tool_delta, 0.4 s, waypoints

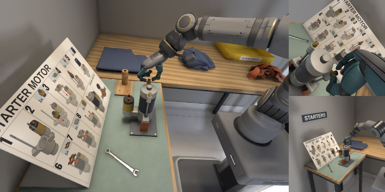R 54 330 438, 0 100 0, -96 0 -27, 10, tips 14 24 90, 15 55 92, 5 37 63. Base. Camera 516, 8 68 73, 99 -12 0

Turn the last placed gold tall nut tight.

R500500505500500500491t500505500i501491500m499500500 B500500500
